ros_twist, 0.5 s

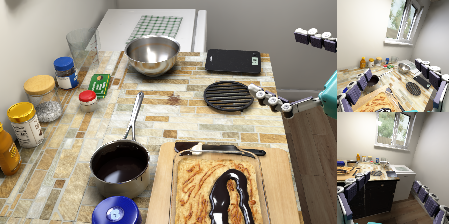R 578 -85 359, 33 94 -7, 94 -33 -6, 116. L 75 587 477, 69 72 -7, 68 -60 43, 116. Camera -459 692 799, 77 11 -63, 11 -99 -4

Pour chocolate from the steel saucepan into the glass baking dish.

right_twist: {linear: {x: 0.001, y: 0.000, z: -0.032}, angular: {x: 0.00, y: 0.00, z: 0.00}}
right_gripper: {position: 0.116}
left_twist: {linear: {x: 0.000, y: -0.001, z: -0.032}, angular: {x: 0.00, y: 0.00, z: 0.00}}
left_gripper: {position: 0.116}
